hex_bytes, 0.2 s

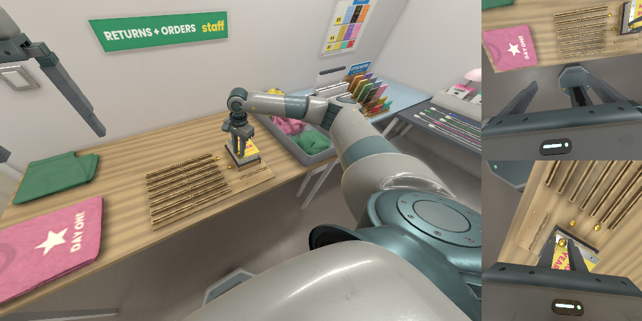R -8 544 533, 0 100 0, -76 0 64, 30. L -325 184 209, 0 100 0, 89 0 46, 128. Base. Camera 1463, 0 75 66, 100 0 0

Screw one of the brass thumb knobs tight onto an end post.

8008008008017FF2B5C44800800800800800800000800800800
